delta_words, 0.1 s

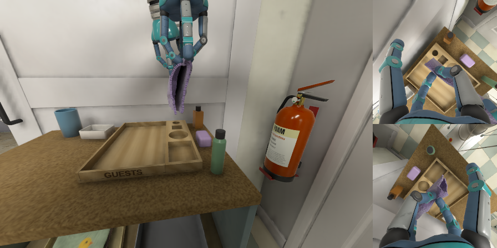R -3 -35 282, 2 100 1, -100 2 -7, 2, tips 0 -5 121, 76 0 122, 0 10 121, -83 0 119. L -50 -38 468, 13 94 32, 99 -16 5, 1, tips 0 9 121, 75 0 122, 0 -5 120, -75 0 122. Base. Head -1 20. Camera 208, 0 34 94, 100 0 0

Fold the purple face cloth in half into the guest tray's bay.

R right 1 up 1 near 1 tipaway 0 close 2t500512492i500500500m500483489r498500498 L right 1 up 1 near 1 tipaway 0 close 1t500488493i501500500m500515491r500500500 B503500500 E500500
